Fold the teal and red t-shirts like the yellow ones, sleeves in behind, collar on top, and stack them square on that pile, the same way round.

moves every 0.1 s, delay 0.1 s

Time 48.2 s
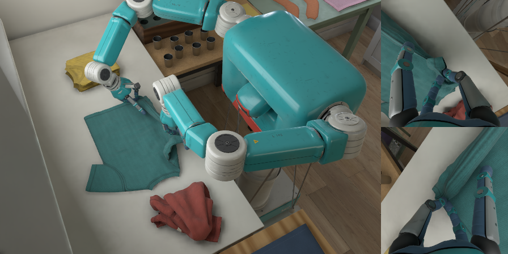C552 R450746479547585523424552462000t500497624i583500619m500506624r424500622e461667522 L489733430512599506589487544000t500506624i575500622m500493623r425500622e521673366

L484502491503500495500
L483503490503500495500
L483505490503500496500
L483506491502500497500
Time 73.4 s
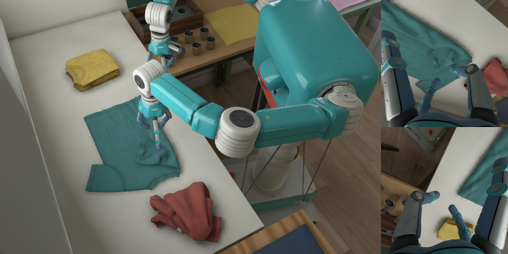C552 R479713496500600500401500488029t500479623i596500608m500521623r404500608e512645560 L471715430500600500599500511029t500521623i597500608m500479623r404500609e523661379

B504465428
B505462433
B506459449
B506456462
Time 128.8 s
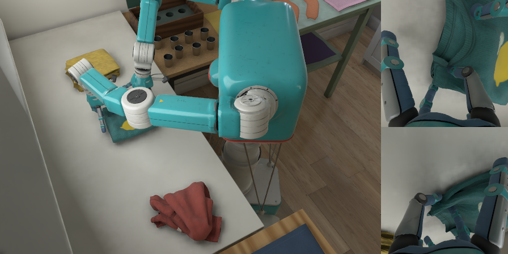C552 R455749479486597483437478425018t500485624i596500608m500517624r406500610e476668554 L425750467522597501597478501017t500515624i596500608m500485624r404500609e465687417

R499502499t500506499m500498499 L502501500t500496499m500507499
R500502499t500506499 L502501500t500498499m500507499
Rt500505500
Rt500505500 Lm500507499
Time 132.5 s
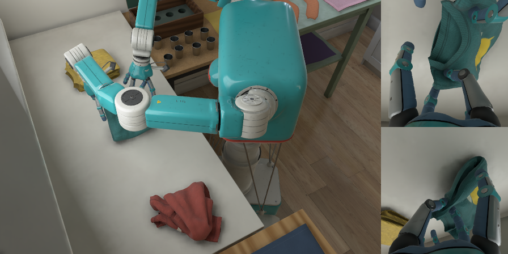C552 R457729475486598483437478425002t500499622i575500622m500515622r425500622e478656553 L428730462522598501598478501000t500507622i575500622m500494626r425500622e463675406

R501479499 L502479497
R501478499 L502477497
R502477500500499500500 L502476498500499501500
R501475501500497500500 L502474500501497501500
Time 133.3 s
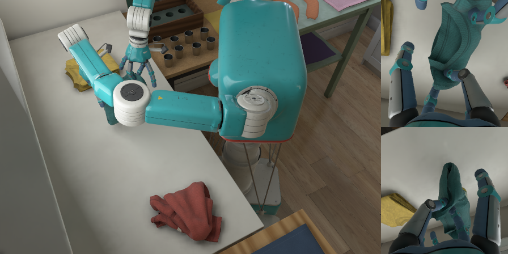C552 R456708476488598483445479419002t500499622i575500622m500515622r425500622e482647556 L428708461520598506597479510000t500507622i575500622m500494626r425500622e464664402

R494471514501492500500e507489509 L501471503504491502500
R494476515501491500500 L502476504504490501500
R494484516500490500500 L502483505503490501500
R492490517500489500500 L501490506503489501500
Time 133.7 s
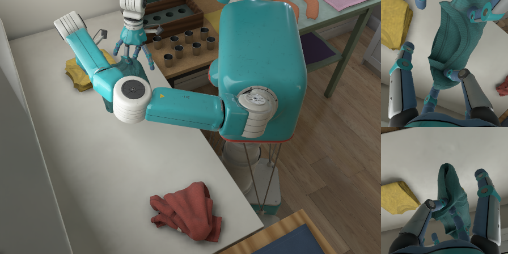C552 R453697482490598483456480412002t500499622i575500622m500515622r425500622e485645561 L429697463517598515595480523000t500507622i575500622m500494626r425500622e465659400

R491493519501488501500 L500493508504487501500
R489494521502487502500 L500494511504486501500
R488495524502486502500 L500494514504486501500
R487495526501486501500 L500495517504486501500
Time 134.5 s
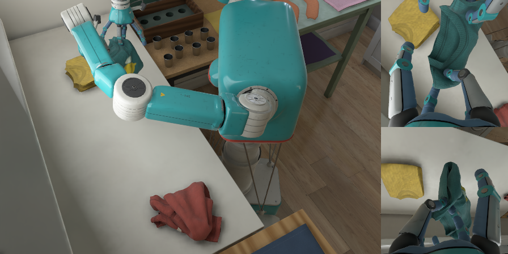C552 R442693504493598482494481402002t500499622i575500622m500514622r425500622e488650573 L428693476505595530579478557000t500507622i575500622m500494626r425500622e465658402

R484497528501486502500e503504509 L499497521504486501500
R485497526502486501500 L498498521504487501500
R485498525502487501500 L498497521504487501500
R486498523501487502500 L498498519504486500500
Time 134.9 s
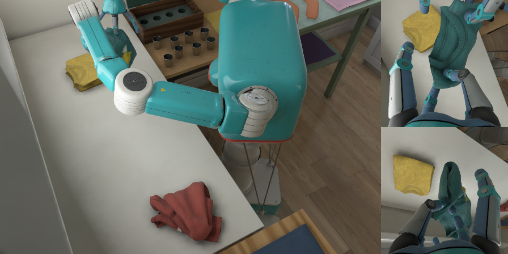C552 R435692516495598483516483403002t500499622i575500622m500514622r425500622e489652576 L427692486497593536566475571000t500507622i575500622m500494626r425500622e465657407

R487498522501487502500 L499498518504487500500
R487499520501487502500 L499498517504488500500
R487499518500487503500 L499499516504488499500
R487499517500487503500 L498499515505488499500
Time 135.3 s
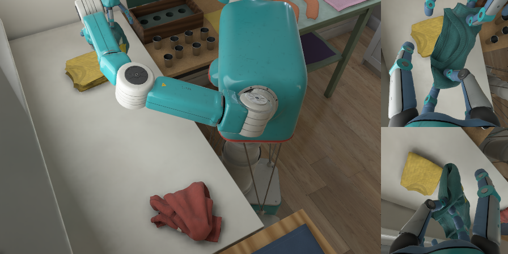C552 R428692526496598482535485407002t500499622i575500622m500514622r425500622e489654578 L426692494490591540550470581000t500507622i575500622m500494626r425500622e466657411

R486499516501488503500 L498499516505488500500
R486499514501488502500 L498499515504489500500
R486499513500488502500 L498499515504489499500
R486499513500489503500 L499499515504489499500
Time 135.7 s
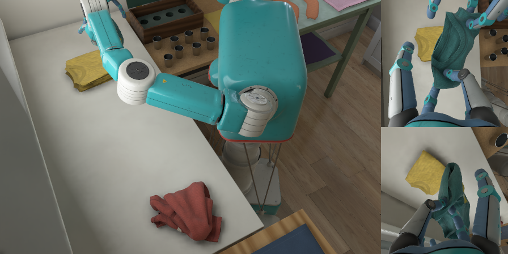C552 R422693533496598482552487416002t500499622i575500622m500514622r425500622e487656576 L424693501483589543535464587000t500507622i575500622m500494626r425500622e467657415

R487500512500489503500 L499500514504490499500
R487500511500490502500 L498500513504490499500t500479485
R487500510501490502500 L498500513504490500500
R488500509501490502500 L499500512503491500500
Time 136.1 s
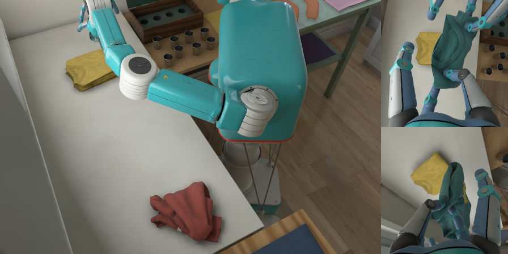C552 R416693538495598481565489425002t500499622i575500622m500514622r425500622e485657572 L423693508478586545520458589000t500507622i575500622m500494626r425500622e468657420

R488499508500491502500 L499499511503492499500
R488499507500492502500 L498499511503492499500
R489500506500492502500 L499500511503492499500
R490500506500492502500 L499500510503492500500
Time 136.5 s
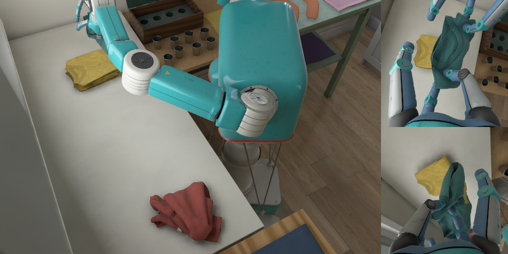C552 R410694542495598481575491435002t500499622i575500622m500514622r425500622e482658566 L422694513473585546508454589000t500507622i575500622m500494626r425500622e469657424

R490499506501493502500 L499501509503493500500
R491500505501493501500 L499500508503494500500
R492500504500494501500 L499500508502494500500
R494500503500495501500 L500500507501495500500
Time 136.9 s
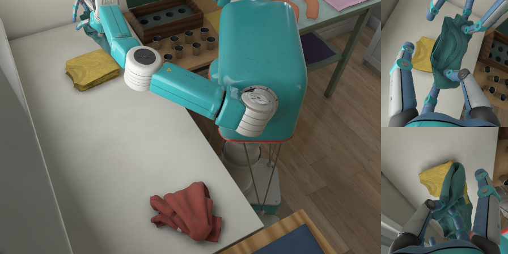C552 R406695544496598481582493443002t500499622i575500622m500514622r425500622e479658557 L421695517469583547499451587000t500507622i575500622m500494626r425500622e470658428

R498499502 L500498503501498500500
L501498500
hold
hold
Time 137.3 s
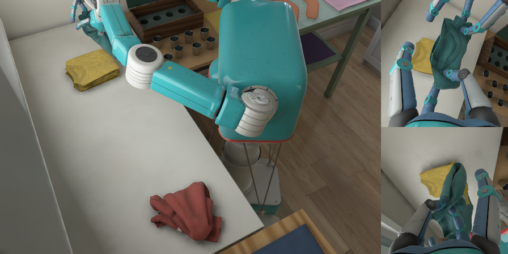C552 R404695545496598481584493446002t500499622i575500622m500514622r425500622e478658553 L421695518467582546496450586000t500507622i575500622m500494626r425500622e471658429

hold
hold
hold
hold
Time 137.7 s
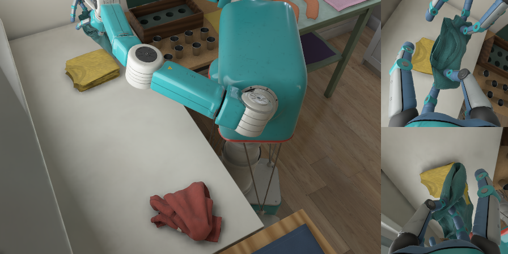C552 R404695545496598481584493446002t500499622i575500622m500514622r425500622e478658553 L421695518467582546496450586000t500507622i575500622m500494626r425500622e470658429

hold
hold
hold
hold
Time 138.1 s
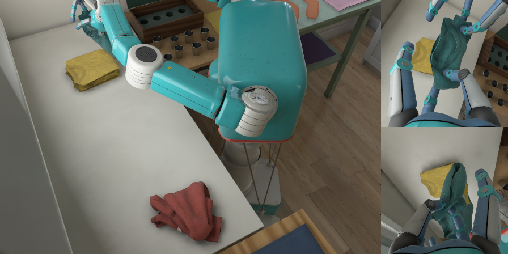C552 R404695545496598481584493446002t500499622i575500622m500514622r425500622e478658553 L421695518467582546496450586000t500507622i575500622m500494626r425500622e470658429

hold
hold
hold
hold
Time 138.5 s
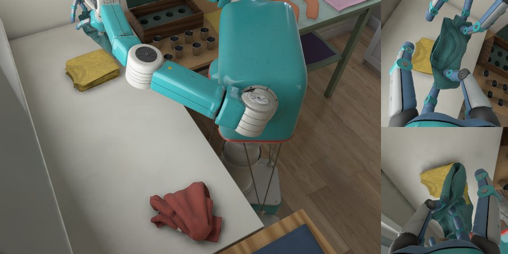C552 R404695545496598481584493446002t500499622i575500622m500514622r425500622e478658553 L421695518467582546496450586000t500507622i575500622m500494626r425500622e470658429

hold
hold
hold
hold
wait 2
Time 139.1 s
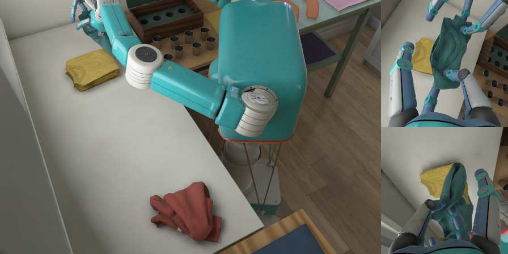C552 R404695545496598481584493446002t500499622i575500622m500514622r425500622e478658553 L421695518467582546496450586000t500507622i575500622m500494626r425500622e470658429

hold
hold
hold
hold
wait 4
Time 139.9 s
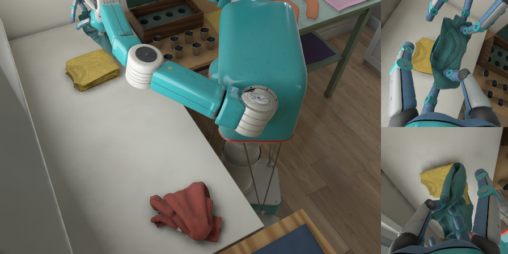C552 R404695545496598481584493446002t500499622i575500622m500514622r425500622e478658553 L421695518467582546496450586000t500507622i575500622m500494626r425500622e470658429

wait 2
R501502500 L501502500
R500506501500500501500 L500506500
R499509501 L499509501
R499509501500500501500 L499510500
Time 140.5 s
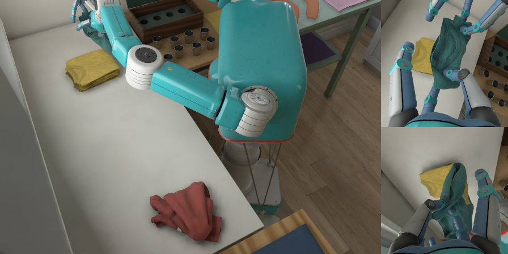C552 R404697545495598481584494446002t500499622i575500622m500514622r425500622e478660556 L421697518467582546496450586000t500507622i575500622m500494626r425500622e470659429

R498510500 L499511499
R498511500501500502500 L498511498
R497512498 L497511498
R496511499500500502500 L495511498
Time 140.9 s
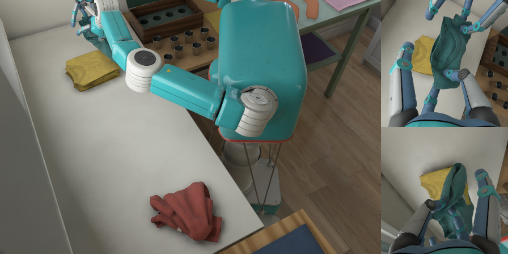C552 R403703545493598482584496446002t500499622i575500622m500514622r425500622e478663558 L420702518467582546496450586000t500507622i575500622m500494626r425500622e469662428

R495512497500500503500 L494512496
R494512496499500505500 L494512495499500501500
R491511494498501506500 L491512493498500502500
R488511492498501508500 L488511492498501503500
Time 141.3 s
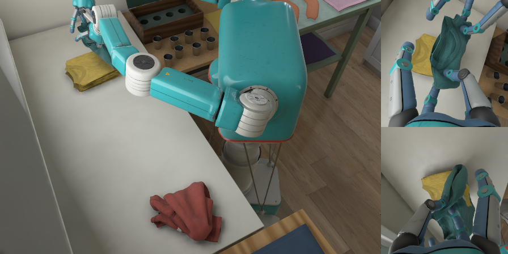C552 R399708543488597481584500445002t500499622i575500622m500514622r425500622e478667560 L417708516467583546497451587000t500507622i575500622m500494626r425500622e469666428

R486512490498500509500e500506504 L486511490498501503500
R486512490498501508500 L485511489497501503500
R488512490499501508500 L487512490497501503500
R489512491499500508500 L489512491498501503500
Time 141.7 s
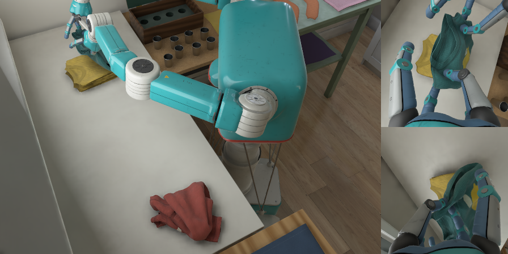C552 R393714539476595479582508444002t500499622i575500622m500514622r425500622e478670561 L410714512464583543501454589000t500507622i575500622m500494626r425500622e468670428

R490513494500501507500 L490513493498501503500
R491513493501501507500 L491513494498500502500
R492513494501501506500 L492513494497500502500
R493513495501501506500 L493512494497501503500
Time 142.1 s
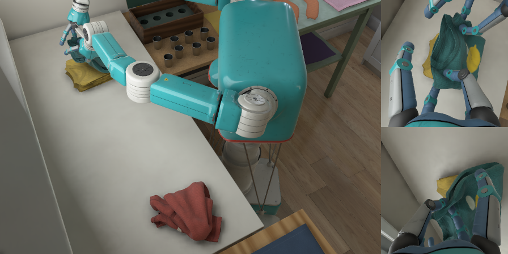C552 R388721536466592479581517443002t500499622i575500622m500514622r425500622e478674561 L405721509461583541503457590000t500507622i575500622m500494626r425500622e469673429

R495513495501500505500 L494512495
R496512496501500504500 L495512496499500502500
R496510497501500504500 L497511497499500502500
R497510498m500468477 L498510497499501501500
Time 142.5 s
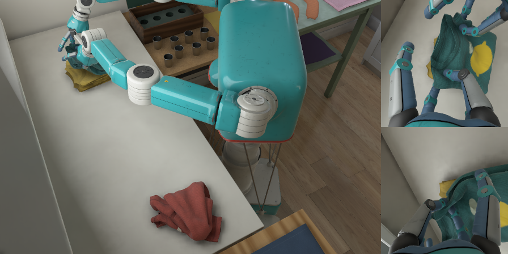C552 R385727534459589481579524443002t500499622i575500622m500514622r425500622e478677561 L402727507459582539505459591000t500507622i575500622m500494626r425500622e469677430

R498509498500500502500 L497509497499501501500
R498508498 L498508498
R499507499500501501500 L499507499499500501500
R499507499500501502500 L499507499
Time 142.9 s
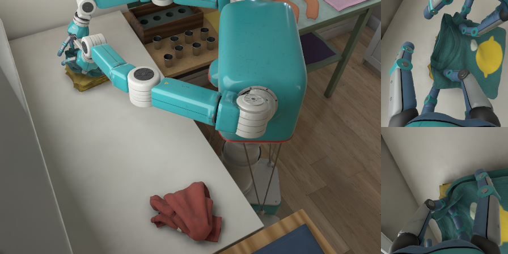C552 R383731533457588481578526443002t500499622i575500622m500514622r425500622e477680560 L401731506458582539507461592000t500507622i575500622m500494626r425500622e469679430

R500506499 L500506499499501500500
R500505500 L500504499
L500501499
hold
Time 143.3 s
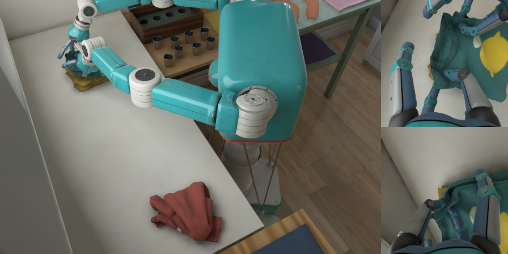C552 R383734533456588481577527442002t500499622i575500622m500514622r425500622e477682560 L400734506458583538508462592000t500507622i575500622m500494626r425500622e470681432

hold
hold
L501499500
R501499500
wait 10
R501500500 L502500500
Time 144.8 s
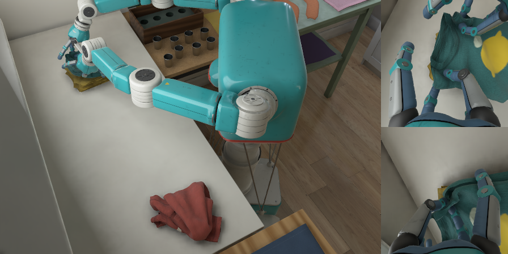C552 R383735533456588481577527442002t500499622i575500622m500514622r425500622e477682560 L400735506458583538508462592000t500507622i575500622m500494626r425500622e470681432

R502503500 L502502501
R503504501 L502504501
R502504502 L503504501
hold
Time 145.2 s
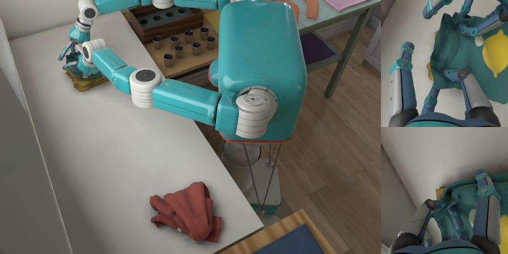C552 R384736533456588481577527442002t500499622i575500622m500514622r425500622e478683561 L401737507458583538508462592000t500507622i575500622m500494626r425500622e470682432

hold
R501499500
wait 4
R500499500501500501500t500517486i503500499m500472481r497500499 L501499499t500483488i502500499m500532472r498500499
R499499501t500500495i511500494m500487492r489500494 L500499498t500498496i511500494m500512488r490500495
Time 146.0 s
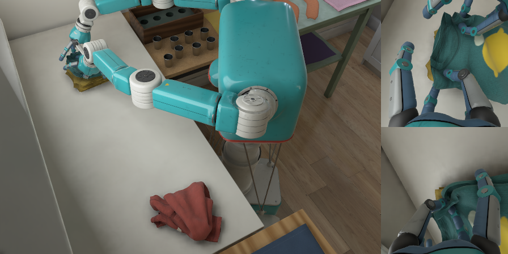C552 R384737533455588482577527442002t500499622i576500622m500514622r424500622e478683561 L401737506458583538508462592000t500507622i576500622m500494626r424500622e470682431

R498499502501500501500t500480502i513500493m500506500r488500493 L500498497t500513501i517500490m500489497r482500489
R497499502502500502500t500478502i515500491m500512502r484500489 L500498496t500518502i515500490m500482498r485500491
R497498502t500478501i513500491m500516503r487500490 L500498496t500519503i511500492m500478500r489500492
R498497501501501501500t500489500i509500493m500515503 L500498496t500511501m500484501r493500494
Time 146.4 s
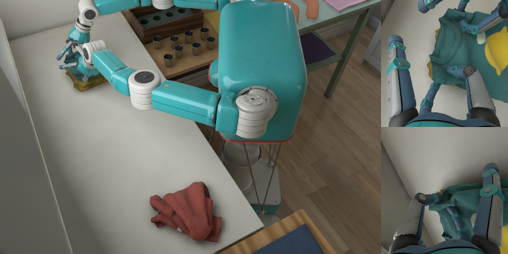C552 R382737534454587484576530443028t500478624i591500613m500519622r409500613e478683560 L400737505458583538508462592028t500522623i591500613m500481623r408500612e469682430

R498498501502501502500t500497499m500513502r495500496 L501498497t500503500m500493500
R498498501m500511502 L501498497
R498498501502500502500t500501500 L501498496i503500497m500501500
R498498501502500502500 L500498496i503500497
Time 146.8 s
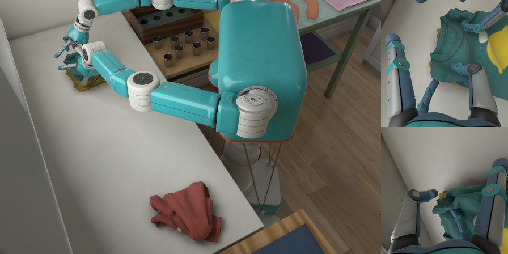C552 R381736535452586487575533443039t500475623i596500609m500527622r404500608e477682559 L400736503458583538508462592039t500526623i592500612m500474623r404500608e468681428

R499498501502501502500m500506502 L500497496
R499498502502501502500 L501497496i504500496
R499497502502501502500m500503502 L502496496
R498496503m500502502 L501495496
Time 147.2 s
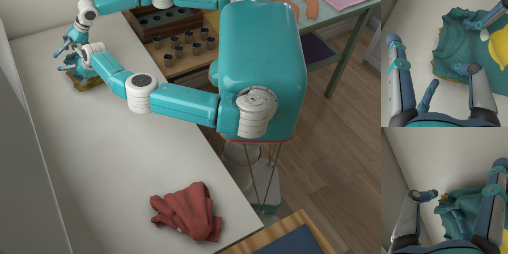C552 R380735536449586490574537443042t500475623i596500609m500530624r404500609e477682560 L400736502458583538508462592038t500526623i592500612m500475623r404500608e467681425

R499493503m500500501 L501493497
R499490503m500498500 L501491497
R499487503m500496500 L502488497
R500485502m500495499 L503487497
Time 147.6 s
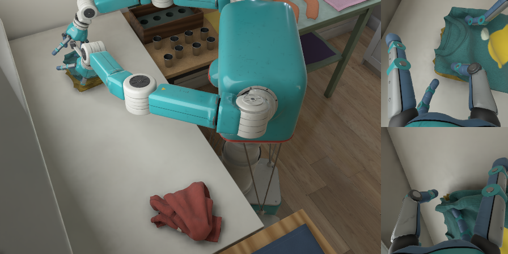C552 R379732537449585490573537443042t500475623i596500609m500530625r404500609e477680560 L400733500458583538508462592038t500526623i592500612m500475623r404500608e466678423

R501485501500501500500m500495499e501490501 L503486497499501500500
R502485500499503498500e500489497 L503486496498501499500
R504485500498505496500m500498499 L505487496497502498500
R507486500498507495500 L507487496496503498500
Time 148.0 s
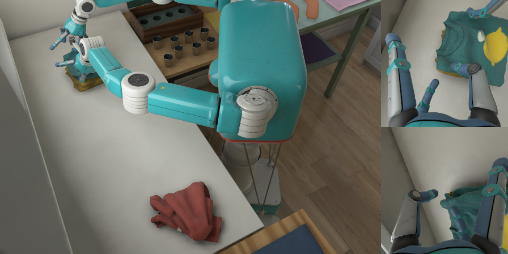C552 R380726538451587491572534439038t500475623i596500609m500526624r404500609e477676559 L402727499460584536509464593038t500526623i592500612m500475623r404500608e466675421

R509484500498508495500 L509486497496504498500
R511484501497507495500 L511486496496503497500
R513485501497507495500 L512486497496503497500
R514485500498507495500 L513486497496503497500
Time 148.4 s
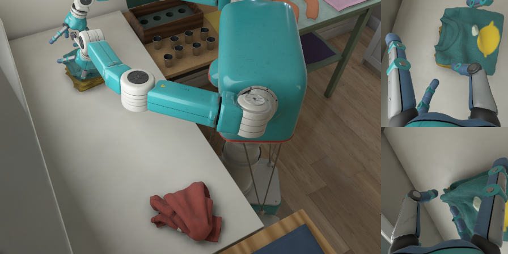C552 R384720538457590492567526430037t500475623i596500609m500525623r404500609e478672561 L406722497465588533512470594038t500526623i592500612m500475623r404500608e466670420

R514486500498506495500 L513487497496503498500
R514486499498505495500 L512486497496503498500
R514486500498505496500 L513487498497502498500
R514487499499505497500 L513489498497502498500
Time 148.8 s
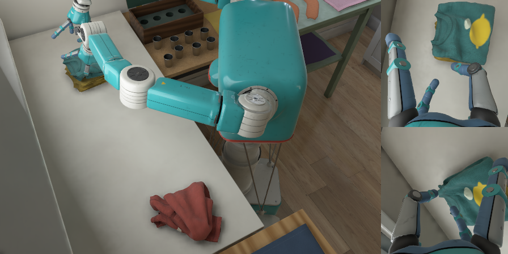C552 R390714538463593493562519424037t500475623i596500609m500525623r404500609e480668565 L411717496469591529515475595038t500526623i592500612m500475623r404500608e466666418

R513489499499504497500 L511489497497502498500
R511490499499503497500 L509490498498502499500
R507493500499502498500 L506494499499501499500
hold
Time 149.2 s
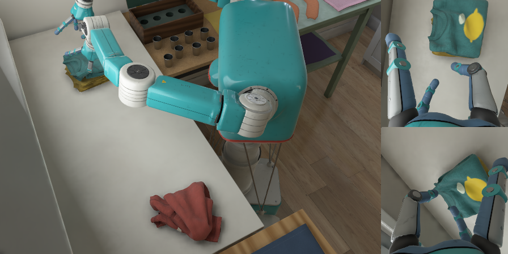C552 R395711537466594494559516421037t500475623i596500609m500525623r404500609e481665567 L415713494472592527517477596038t500526623i592500612m500475623r404500608e466663417

hold
L501499500
R502499499 L502499499
R509498496500502499500 L506498493499500499500
R518497492500504497500 L510496486498500498500
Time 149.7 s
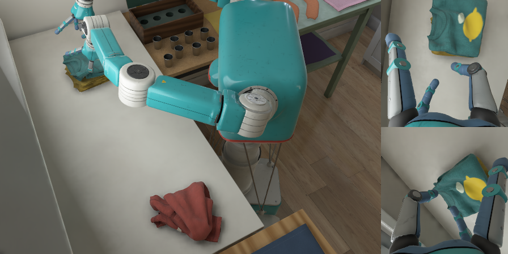C552 R395711537467594494559515420037t500475623i596500609m500525623r404500609e481665568 L415714494472592527517478596038t500526623i592500612m500475623r404500608e466663416

R524496489500505496500e507490510 L513495480497499497500
R528496487500505496500 L515495478497499496500
R532495485500506495500 L517495475496499496500
R535495483500507495500 L519494473496499495500
